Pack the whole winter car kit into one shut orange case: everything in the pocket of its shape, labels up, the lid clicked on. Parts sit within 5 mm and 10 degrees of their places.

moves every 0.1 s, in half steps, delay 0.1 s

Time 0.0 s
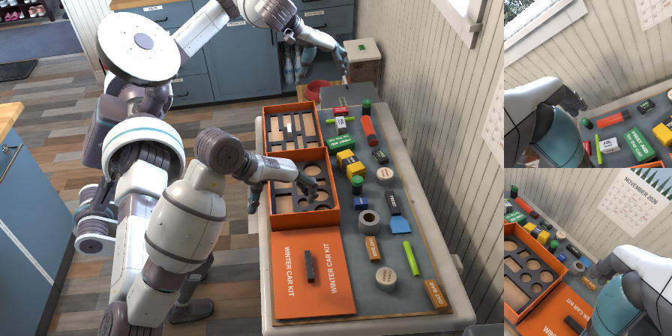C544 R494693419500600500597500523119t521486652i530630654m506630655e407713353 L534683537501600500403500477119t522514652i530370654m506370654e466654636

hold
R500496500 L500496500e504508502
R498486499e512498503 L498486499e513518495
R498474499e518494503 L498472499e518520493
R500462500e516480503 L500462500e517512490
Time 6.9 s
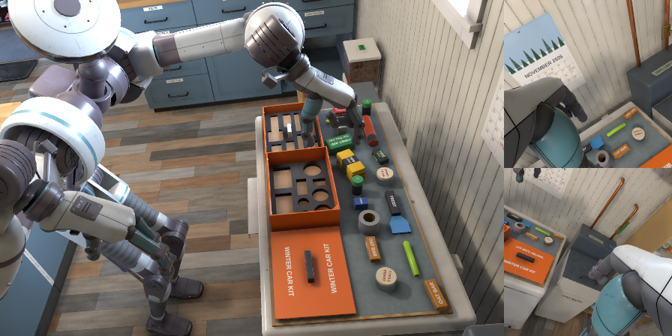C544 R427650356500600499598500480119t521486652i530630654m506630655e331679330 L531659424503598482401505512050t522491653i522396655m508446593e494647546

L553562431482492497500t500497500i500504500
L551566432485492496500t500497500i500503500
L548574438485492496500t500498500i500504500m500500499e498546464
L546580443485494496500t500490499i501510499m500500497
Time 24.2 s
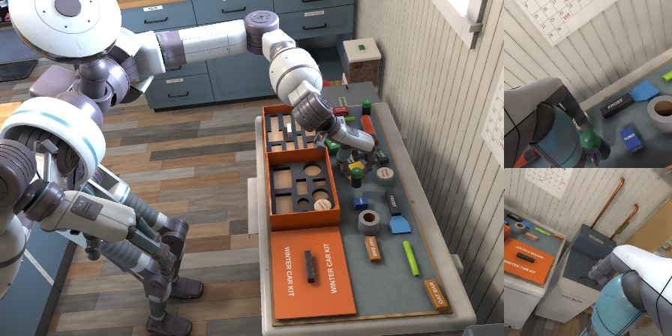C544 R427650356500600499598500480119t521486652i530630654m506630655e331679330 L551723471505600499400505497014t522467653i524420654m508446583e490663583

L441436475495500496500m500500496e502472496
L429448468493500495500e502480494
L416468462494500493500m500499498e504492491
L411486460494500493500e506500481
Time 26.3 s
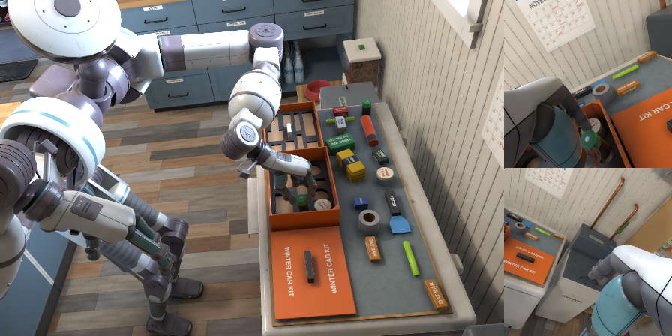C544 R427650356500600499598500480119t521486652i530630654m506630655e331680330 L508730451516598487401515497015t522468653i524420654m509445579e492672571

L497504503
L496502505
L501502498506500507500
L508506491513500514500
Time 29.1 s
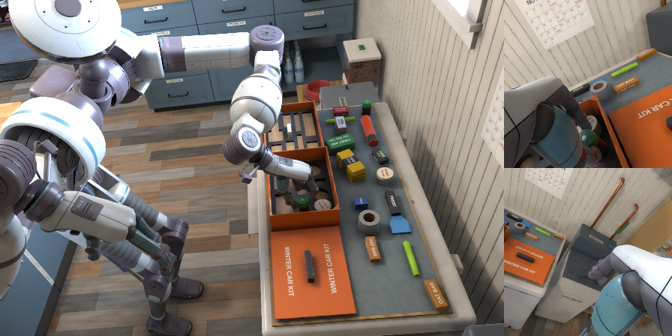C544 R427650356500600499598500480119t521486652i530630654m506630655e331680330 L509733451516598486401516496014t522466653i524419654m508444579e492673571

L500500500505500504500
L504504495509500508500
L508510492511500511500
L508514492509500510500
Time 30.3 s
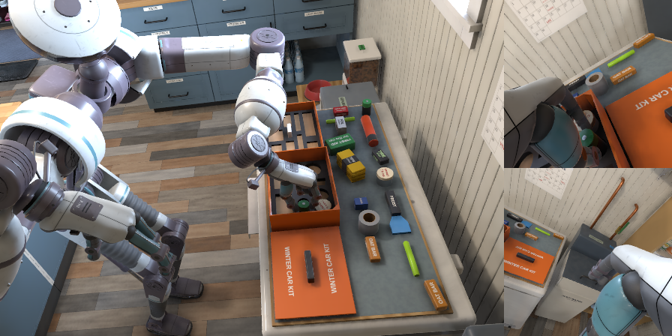C544 R427650356500600499598500480119t521486652i530630654m506630655e331680330 L510736450509599494400508497014t523466653i524419654m508444579e493673567

Lt500501500i500499500
hold
Lt500501500i500499500
L500502500t500501500
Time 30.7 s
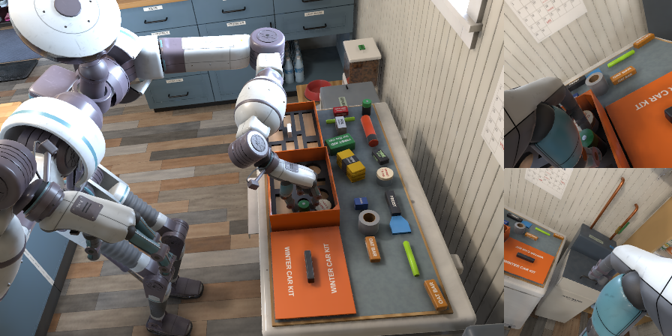C544 R427650356500600499598500480119t521486652i530630654m506630655e331680330 L510736450509599494400509497017t523468653i523418655m508444579e493673567

Lt500503500i500497500
Lt499507500i499492500m500501504
Li499491499m500501508
Lt499504500i499494500m500502509
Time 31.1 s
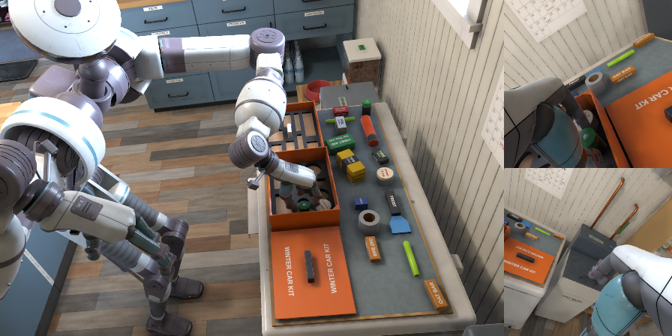C544 R427650356500600499598500480119t521486652i530630654m506630655e331680330 L510736450509599494400508497023t522472653i523412655m508445581e493674567

Li499499500m500500509
Lm500500506
L500496500i500501500m500499504
L500484500e502484501
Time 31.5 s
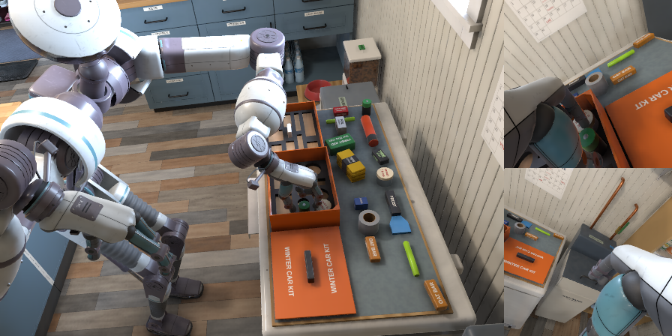C544 R427650356500600499598500480119t521486652i530630654m506630655e331680330 L510736450509599494400508497027t522475653i522409655m509446591e493673567

L499468502
L502454505m500500501
L509448515
L524450536e496468540
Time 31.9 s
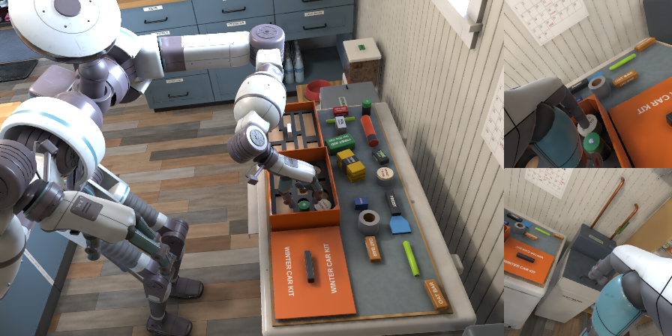C544 R427651356500600499598500480119t521486652i530630654m506630655e331680330 L510729451509599494400509497027t522475653i522409655m509446593e493669569

L535464561502500501500e490470563
L547476579e483478580
L551488589e477486590
L554498593501500503500e472492590
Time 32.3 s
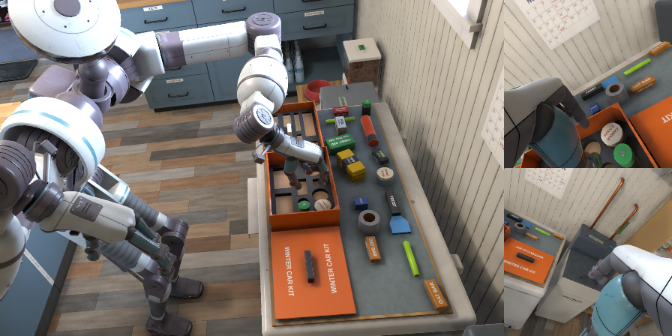C544 R427650356500600500598499480119t521486652i530630654m506630655e331680330 L518722464509599495400509497027t522475653i522409655m509446593e490664585

L555502591e469494587
L555504591502500501500e467496582
L555506591e465496581
L555506591502498501500e464500574
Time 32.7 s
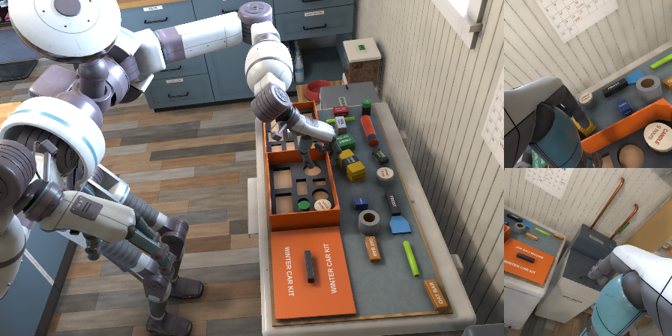C544 R427651356500600500598499480119t521486652i530630654m506630655e331680330 L530722484507600496400507497027t522475653i522409655m509446593e483662602

L554506593e462500569
L557504592502500501500e462498564
L555508591e463496562
L555506591501500503500e462498558
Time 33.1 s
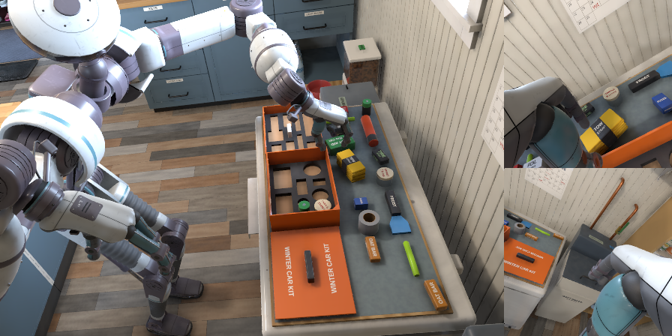C544 R427650356500600499598499480119t521486652i530630654m506630655e331680330 L541724503507600497400507497027t522475653i522409655m509446593e475662616

L554506593e462498553
L555504591e464496548
L552508592e467496542
L555504591502500501500
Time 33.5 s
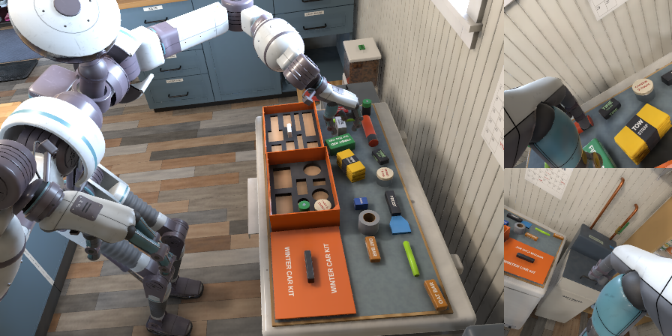C544 R427651356500600500598500480119t521486652i530630654m506630655e331680330 L553725523505600498400505497027t522475653i522409655m509446593e467661627

L555504591
L553508590
L554506593502500501500e476498527
L555504591e481494520
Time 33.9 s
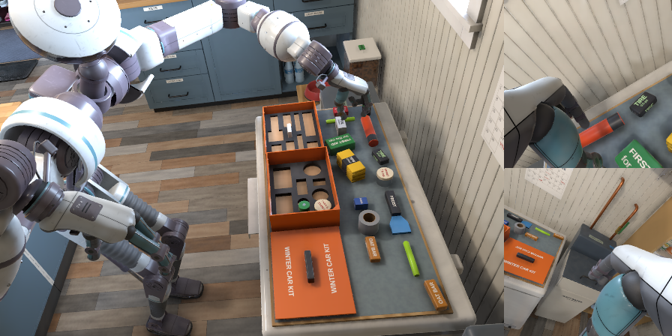C544 R427650356500600500598499480119t521486652i530630654m506630655e331680330 L564726542505600498400504497027t522475653i522409655m509446593e461662633

L552504587e485496515
L547506579
L542506570502500501500
L533504555
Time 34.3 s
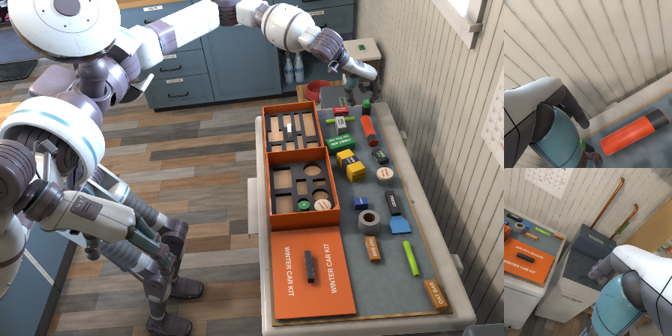C544 R427650356500600499598500480119t521486652i530630654m506630655e331680330 L575727561504600499400504497027t522475653i522409655m509446593e458661636

L526502541
L514502523
hold
hold
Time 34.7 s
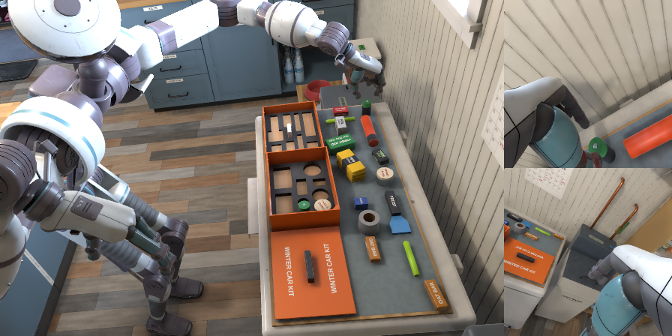C544 R427650356500600499598500480119t521486652i530630654m506630655e331680330 L579728568503600500400503497027t522475653i522409655m509446593e458662636

hold
L499522502
L501540503501500498500e500508500
L501546503
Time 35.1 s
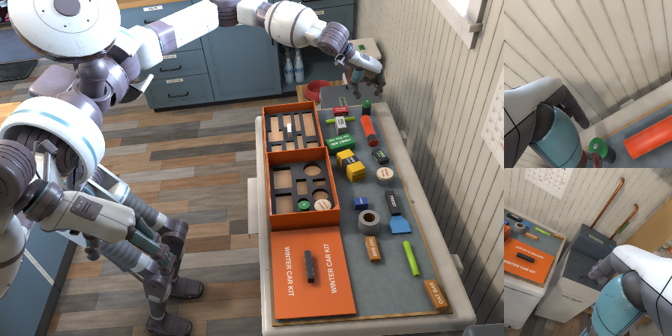C544 R427650356500600499598500480119t521486652i530630654m506630655e331680330 L579730568504600500400504497027t522475653i522409655m509446593e458663636

L502532501
L500516500
hold
L498500499
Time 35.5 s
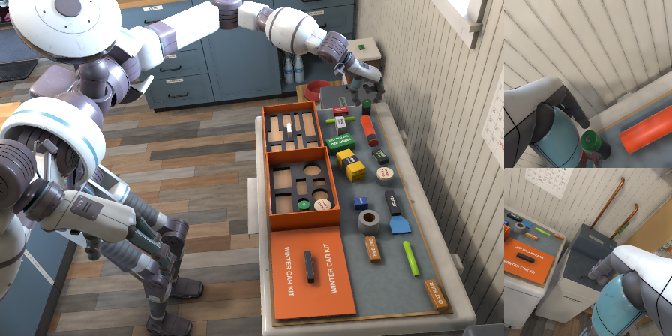C544 R427650356500600499598500480119t521486652i530630654m506630655e331680330 L579736569504600500400504497027t522475653i522409655m509446593e458664636

hold
hold
hold
Lt500497500i500503500
Lt499496500i500504500
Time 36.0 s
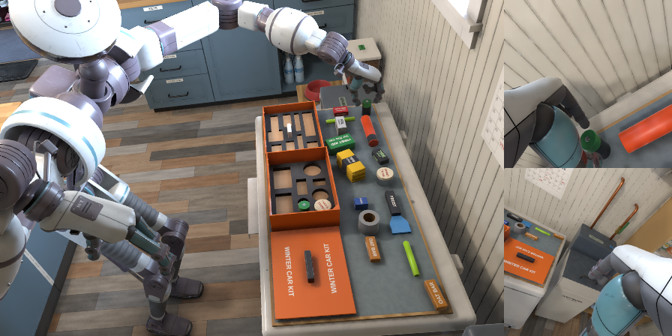C544 R427650356500600499598500480119t521486652i530630654m506630655e331680330 L579736569504600500400504497027t522475653i522410655m509446593e458664636

Lt499496500i500504500
Lt499496500i500504500
Lt500497500i500504500
Lt500497500i500504500
